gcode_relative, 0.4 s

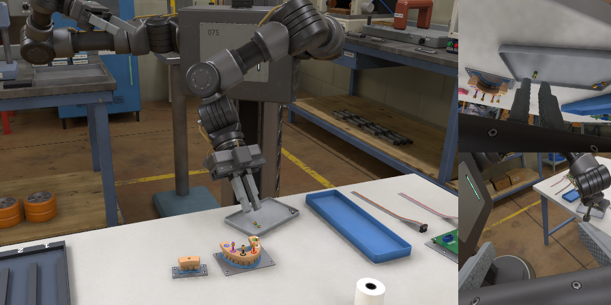R 378 -227 339, -8 90 -42, 99 13 10, 110. L 661 187 39, 49 48 -73, -70 71 0, 12. Camera 1465 377 480, -89 -26 -37, -28 96 0

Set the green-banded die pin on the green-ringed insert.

T1 G91 G1 X0.1 Y0.0 Z0.0
T2 G91 G1 X9.3 Y8.2 Z-14.7 A0.5 B0.1 C0.5 S12.4
